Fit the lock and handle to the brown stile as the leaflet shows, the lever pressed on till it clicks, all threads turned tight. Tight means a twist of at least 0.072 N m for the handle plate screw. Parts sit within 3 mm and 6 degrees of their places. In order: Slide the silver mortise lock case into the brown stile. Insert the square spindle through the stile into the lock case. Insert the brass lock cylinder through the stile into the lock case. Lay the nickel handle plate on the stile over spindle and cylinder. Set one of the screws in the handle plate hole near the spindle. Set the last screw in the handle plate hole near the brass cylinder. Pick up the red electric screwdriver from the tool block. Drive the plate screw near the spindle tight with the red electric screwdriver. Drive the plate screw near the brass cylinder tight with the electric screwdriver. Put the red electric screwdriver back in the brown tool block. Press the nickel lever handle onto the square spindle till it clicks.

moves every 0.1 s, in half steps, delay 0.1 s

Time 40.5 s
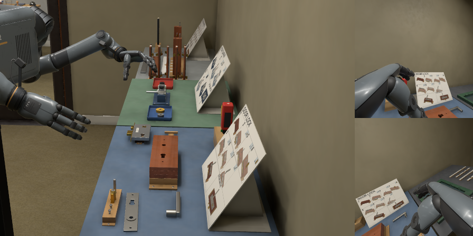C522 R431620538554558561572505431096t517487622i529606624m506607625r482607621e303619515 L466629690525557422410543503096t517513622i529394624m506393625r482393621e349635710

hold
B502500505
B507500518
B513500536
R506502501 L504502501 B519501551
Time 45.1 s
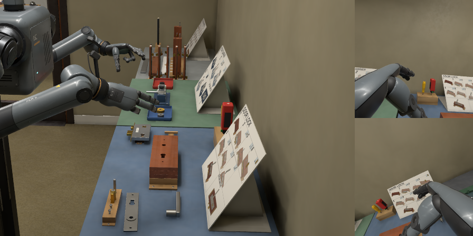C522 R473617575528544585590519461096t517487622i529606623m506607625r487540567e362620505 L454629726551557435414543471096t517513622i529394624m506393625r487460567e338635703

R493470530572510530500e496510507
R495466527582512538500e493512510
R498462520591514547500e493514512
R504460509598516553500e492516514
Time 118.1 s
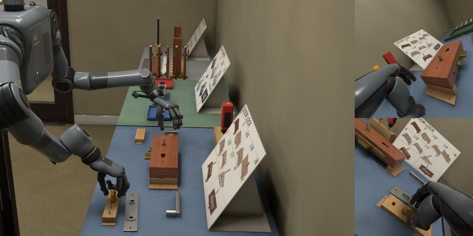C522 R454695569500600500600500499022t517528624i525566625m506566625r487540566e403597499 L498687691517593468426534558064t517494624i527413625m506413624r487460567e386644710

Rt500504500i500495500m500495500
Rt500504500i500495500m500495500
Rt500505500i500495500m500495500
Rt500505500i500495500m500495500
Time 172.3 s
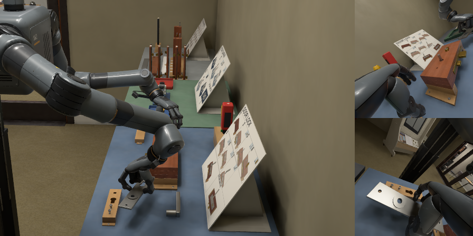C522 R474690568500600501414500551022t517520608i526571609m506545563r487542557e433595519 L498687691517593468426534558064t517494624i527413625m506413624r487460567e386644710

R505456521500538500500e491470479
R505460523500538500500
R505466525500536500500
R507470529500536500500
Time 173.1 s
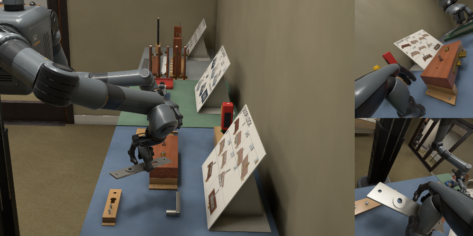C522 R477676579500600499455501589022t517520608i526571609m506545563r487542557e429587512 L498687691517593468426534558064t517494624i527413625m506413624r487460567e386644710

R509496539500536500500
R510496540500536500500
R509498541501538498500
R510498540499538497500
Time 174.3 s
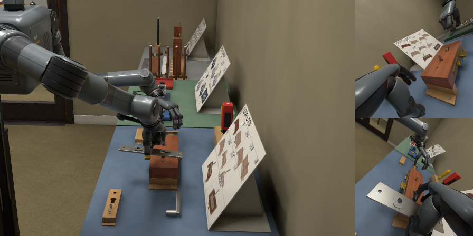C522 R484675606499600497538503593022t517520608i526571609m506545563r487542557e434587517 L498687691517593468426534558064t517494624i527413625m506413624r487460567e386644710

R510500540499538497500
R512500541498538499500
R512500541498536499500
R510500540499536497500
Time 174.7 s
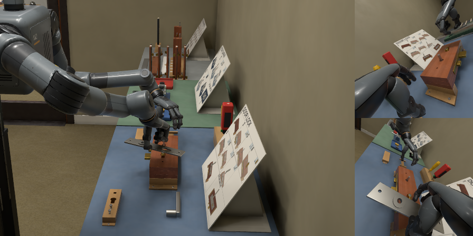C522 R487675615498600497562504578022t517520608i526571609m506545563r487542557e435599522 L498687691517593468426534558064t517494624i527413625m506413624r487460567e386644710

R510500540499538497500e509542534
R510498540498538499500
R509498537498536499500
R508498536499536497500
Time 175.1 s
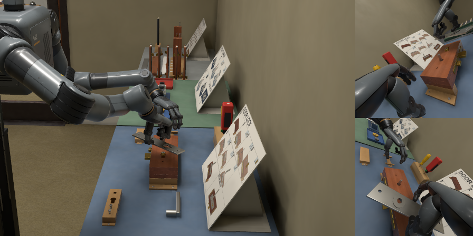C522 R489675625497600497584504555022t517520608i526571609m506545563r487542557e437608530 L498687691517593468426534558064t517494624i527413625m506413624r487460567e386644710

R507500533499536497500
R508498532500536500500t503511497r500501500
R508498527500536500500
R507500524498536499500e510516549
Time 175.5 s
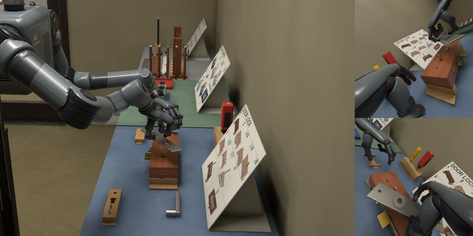C522 R491675631497600497594504533022t517520608i526571609m506545563r486543557e438614540 L498687691517593468426534558064t517494624i527413625m506413624r487460567e386644710

R505500523498536499500e510514549
R505498523498536499500e506514549
R505498521498536499500e503514549
R504498518499536497500e503514549
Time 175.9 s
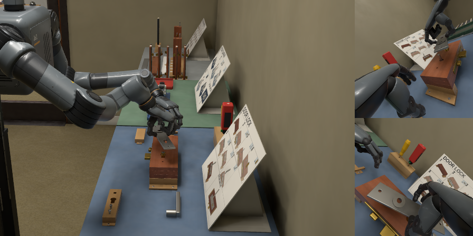C522 R493675636496600497600504501022t518520608i526571609m506545563r486543557e440617551 L498687691517593468426534558064t517494624i527413625m506413624r487460567e386644710

R504502518499534497500e501514548
R504520514500526500500e497514539
R502534508500516500500e494512528
R499526502
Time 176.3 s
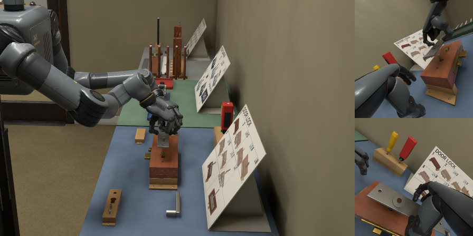C522 R493678639496600498598504482022t518520608i526571609m506545563r486543557e439620560 L498687691517593468426534558064t517494624i527413625m506413624r487460567e386644710

hold
hold
R500498500
R500500500
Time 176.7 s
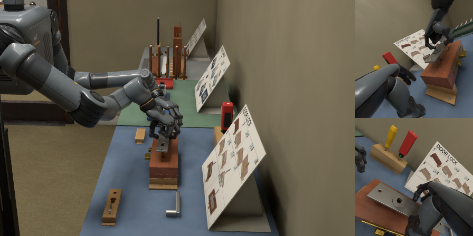C522 R493681639496600498598504481022t518520608i526571609m506545563r486543557e439621560 L498687691517593468426534558064t517494624i527413625m506413624r487460567e386644710

R499506497504496497500
R498514495506494494500
R498516495505496496500
R499516497
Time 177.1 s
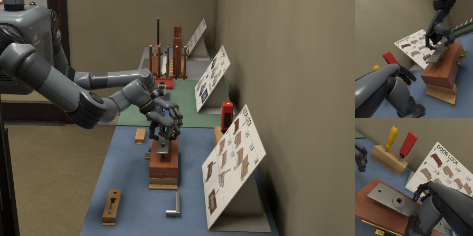C522 R493683639499600500599501484022t518520608i526571609m506545563r486543557e438622558 L498687691517593468426534558064t517494624i527413625m506413624r487460567e386644710

R500518500
R499518502
R500520500
R498520499
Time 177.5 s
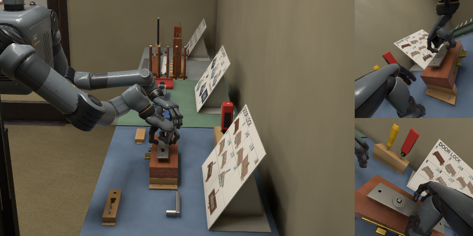C522 R493688639499600500599502484022t518520608i526571609m506545563r486543557e437623559 L498687691517593468426534558064t517494624i527413625m506413624r487460567e386644710

R498512499
hold
hold
R498500499504500497500
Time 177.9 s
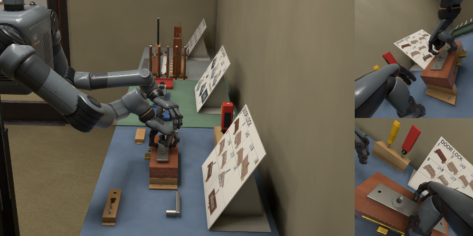C522 R493689639499600500599501484022t518520608i526571609m506545563r486543557e436624559 L498687691517593468426534558064t517494624i527413625m506413624r487460567e386644710

R499504497505500498500
R499506497504500500500
R501504498503500499500
hold
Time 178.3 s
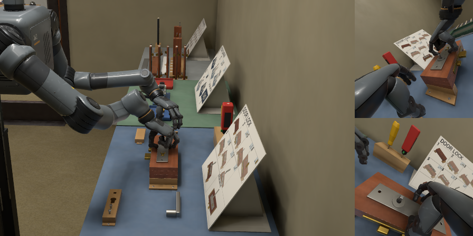C522 R493690639500600504599501484022t518520608i526571609m506545563r486543557e436625558 L498687691517593468426534558064t517494624i527413625m506413624r487460567e386644710

hold
hold
hold
R503500499
hold
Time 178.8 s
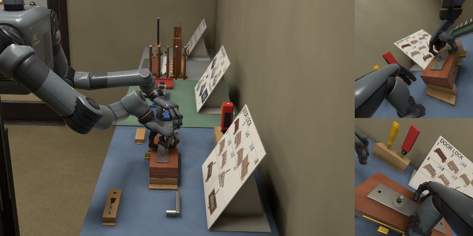C522 R493690638500600504599501484022t518520608i526571609m506545563r486543557e436624558 L498687691517593468426534558064t517494624i527413625m506413624r487460567e386644710

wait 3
Rt501506498i500495498
Rt500500499i500499500
Rt500499500i500501500
Rt500498500i500502500
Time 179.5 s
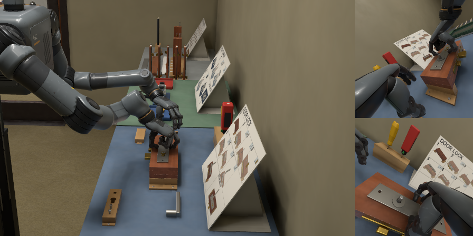C522 R494690638500600504599501484023t518519608i526572609m506545563r486543557e436624558 L498687691517593468426534558064t517494624i527413625m506413624r487460567e386644710

Rt500497500i500503500
Rt500495501i501506500m500499503r500499502
Rt500495501i501506501m500499507r500499505
Rm500498507r500499505
Rm500499507r500499505
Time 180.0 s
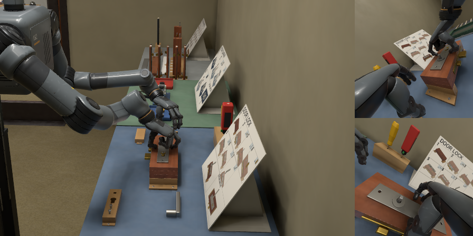C522 R493690638500600504599501484031t517513609i527578610m506543570r487542561e436624558 L498687691517593468426534558064t517494624i527413625m506413624r487460567e386644710

Rm500500505r500499505
Rm500501504r500499504
Rr500499503
hold
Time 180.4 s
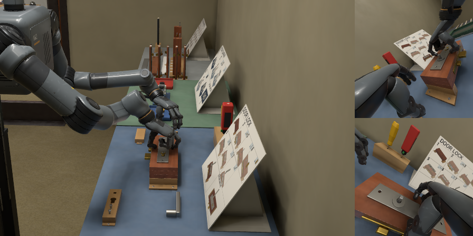C522 R493690638500600504599501484032t517513609i527579610m506544574r487540566e436624558 L498687691517593468426534558064t517494624i527413625m506413624r487460567e386644710

hold
Rt500506499i500495499
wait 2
Rt500503499i500496499
Rt500503500i500495500
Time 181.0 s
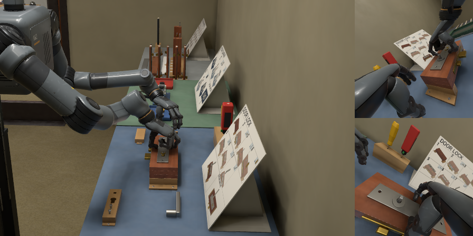C522 R493690638500600504599501484024t518519608i526574609m506544575r487540566e436624558 L498687691517593468426534558064t517494624i527413625m506413624r487460567e386644710

Rt500503500i500495500
Rt500498500i500495500
Rt500502499i500497499
Rt500507498i499493497m500500497r500500497
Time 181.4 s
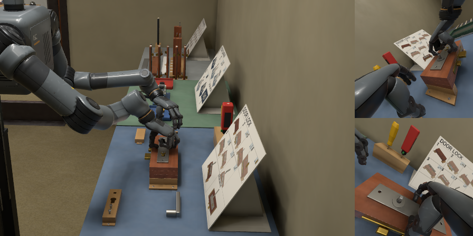C522 R494690638500600504599501484022t517518608i526570609m506544575r487540566e436624558 L498687691517593468426534558064t517494624i527413625m506413624r487460567e386644710

Rt501512497i499491496
Rm500500497r500500497
Rt501513496i499488495m500500497r500500497
R498502499500498500500m500500497r500500497
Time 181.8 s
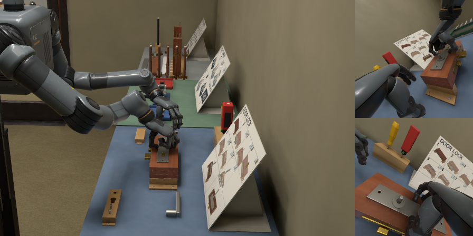C522 R493690638500600504599501484022t517519608i526571609m506544571r487540563e436624558 L498687691517593468426534558064t517494624i527413625m506413624r487460567e386644710

Rm500500497
Rt501512497m500500497r500500497
hold
Rm500500497r500501497
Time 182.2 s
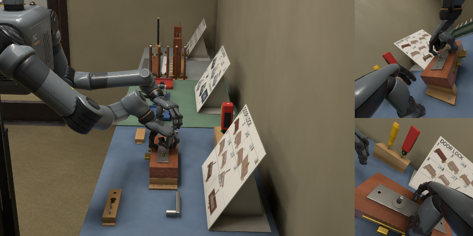C522 R493690638500600504599501484021t517520608i526571609m506544567r487540559e436624557 L498687691517593468426534558064t517494624i527413625m506413624r487460567e386644710

hold
Rm500500497
Rm500501498r500501499
hold
Rt501506499i500494498
Rt500500499i500499500m500499501r500499501
Rt500499500i500501500
Rt500498500i500502500
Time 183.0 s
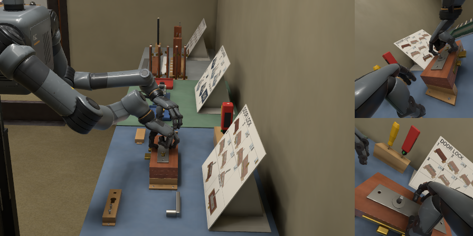C522 R493690638500600504599501485022t517519608i526571609m506544564r487541558e436624557 L498687691517593468426534558064t517494624i527413625m506413624r487460567e386644710

Rt500497500i500503500
R500500500t500496500i500504500
Rt500495502i501507501m500500504r500500503
Rt500497501m500500506r500499506
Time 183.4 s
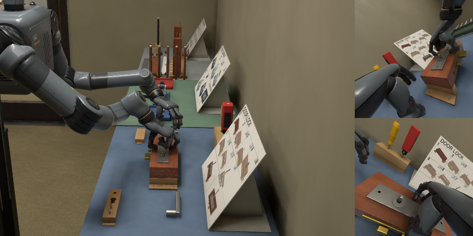C522 R493691638500600504599501485028t517515608i527576610m506544565r487541558e435625557 L498687691517593468426534558064t517494624i527413625m506413624r487460567e386644710

Rm500500506
Rm500500506r500500505
Rr500500503
Rm500500503r500500503
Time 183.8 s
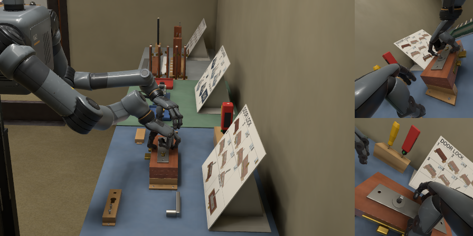C522 R493690638500600504599501485031t517514609i527579610m506544574r487540566e435625557 L498687691517593468426534558064t517494624i527413625m506413624r487460567e386644710

hold
Rm500500501
hold
Rt501505499i500495499
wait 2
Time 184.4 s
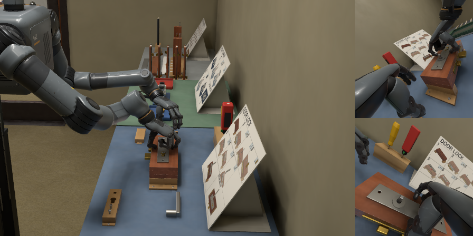C522 R493690638500600504599501485027t517517608i527576610m506543575r487540567e436624557 L498687691517593468426534558064t517494624i527413625m506413624r487460567e386644710

Rt500503499i500496499
Rt500503499i500495499
Rt500503500i500495500
Rt500498500i500495500
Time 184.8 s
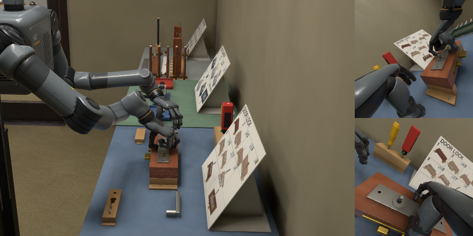C522 R493690638500600504599501485022t517520608i526571609m506543575r487540567e436624557 L498687691517593468426534558064t517494624i527413625m506413624r487460567e386644710

Rt500501500i500498500
Rt500505499i499495498m500500498r500500498
Rt501511497i500492496m500500497r500500497
Rt501511497i499491496
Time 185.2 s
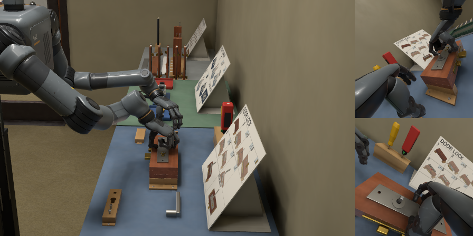C522 R493690638500600504599501485021t517519608i526571609m506544572r487540565e436624557 L498687691517593468426534558064t517494624i527413625m506413624r487460567e386644710

R500500500500502500500t501512497i499489496m500500497r500500497
Rm500500497r500500497
R501500498500502500500m500500497
R501500498500502500500m500500497r500500497
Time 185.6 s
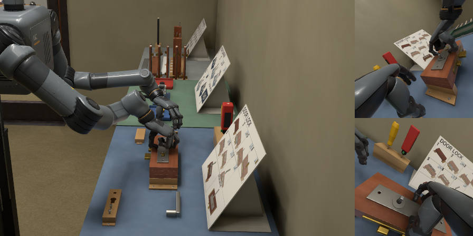C522 R493690638500600504599501483021t517520608i526571609m506544569r487540562e435625558 L498687691517593468426534558064t517494624i527413625m506413624r487460567e386644710

hold
Rm500500497r500500497
hold
Rm500500497r500501498
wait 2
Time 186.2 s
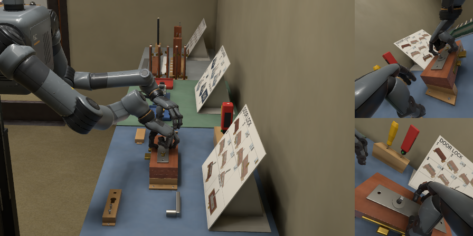C522 R493690638500600504599501483021t517520608i526571609m506544565r487541558e435625558 L498687691517593468426534558064t517494624i527413625m506413624r487460567e386644710

R500502500500502500500i499488495m500501499r500501499
hold
R500500500500502500500
hold
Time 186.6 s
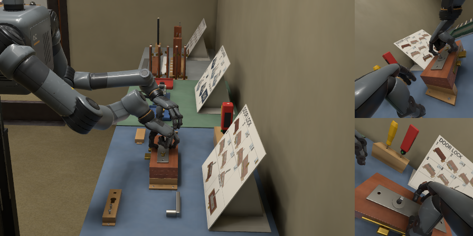C522 R493690638500600504598501482022t516520608i526571609m506545564r487542557e435625558 L498687691517593468426534558064t517494624i527413625m506413624r487460567e386644710

R502502501500502500500
hold
R500500500
hold
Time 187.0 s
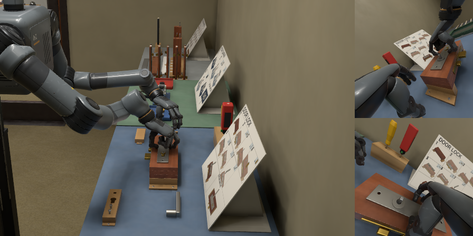C522 R493690638500600504598501481022t516520608i526571609m506545564r487542557e435625558 L498687691517593468426534558064t517494624i527413625m506413624r487460567e386644710

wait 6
Rt501506499i499494498
Rt500499500i500499500
R499502502i500501500
Rt500498500i500502500
Rt500497500i500503500
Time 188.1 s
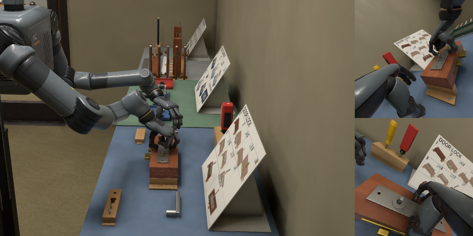C522 R493690639500600504598501481023t516519608i526572609m506545564r487542557e435625559 L498687691517593468426534558064t517494624i527413625m506413624r487460567e386644710

R500500500t500497500i500504500
Rt501495502i501507501m500499504r500499504
Rt501497501m500499507r500499505
Rm500498507r500499505
